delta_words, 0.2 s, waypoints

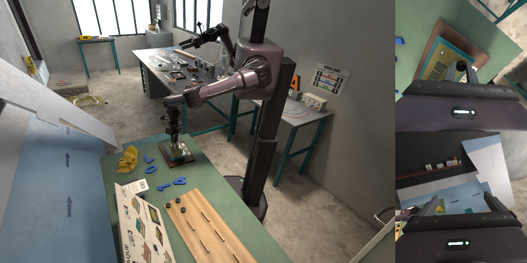R -95 290 1405, -93 29 -21, -22 2 98, 110. L -137 811 1070, 0 100 0, 58 0 82, 24. Base. Camera 878, 1 57 82, 100 -2 0

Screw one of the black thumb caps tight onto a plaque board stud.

R right 0 tipaway 0 L away 1 tipaway 0 open 13 B500500500
